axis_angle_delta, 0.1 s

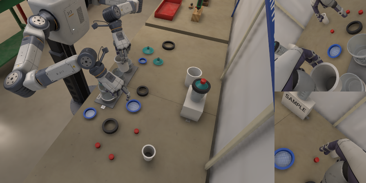R 580 -350 1093, 0 0 -100, 100 0 0, 96, tips 15 -10 124, 24 104 125, 6 104 126, -10 40 66, -21 39 60. L 490 -131 1117, 0 0 -100, -78 63 0, 63, tips 15 -7 125, 23 -86 125, 6 -84 125, -10 -41 60, -22 -40 54. Base. Camera 867 -770 1731, -25 57 -78, 92 39 -1

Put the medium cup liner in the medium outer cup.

right position: 0.0 0.0 0.0; thumb: 0.0 0.0 0.0; index: 0.0 0.0 0.0; middle: 0.0 0.0 0.0; ring: 0.0 0.0 0.0; little: 0.0 0.0 0.0
left position: -2.2 -0.9 -0.2; rotation: 0.00 0.00 -1.00 1.0; gripper: 4.8; thumb: 0.0 -0.4 0.0; index: 0.0 0.3 0.0; middle: 0.0 0.1 0.0; ring: 0.0 0.0 0.0; little: 0.0 0.0 0.0
